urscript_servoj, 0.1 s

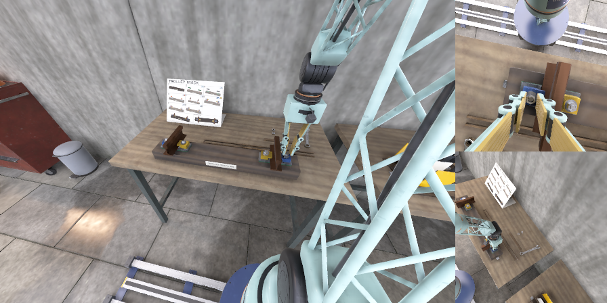R joints 31 12 129 0 39 -4, 464 -262 138, 0 0 -100, 46 89 0, 23. Torso joints 10. Base. Head -20 42. Camera 59 182 597, 70 -25 -66, -34 -94 0
servoj([0.5457, 0.2088, 2.2577, 0.0069, 0.6765, -0.0774])
rq_move(221)
set_torso([0.010])
set_base([0.000, 0.000, 0.0000])
set_head([-0.3440, 0.7272])

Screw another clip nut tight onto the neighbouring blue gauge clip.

servoj([0.5451, 0.2094, 2.2569, 0.0052, 0.6782, -0.4329])
set_base([0.000, 0.000, -0.0001])
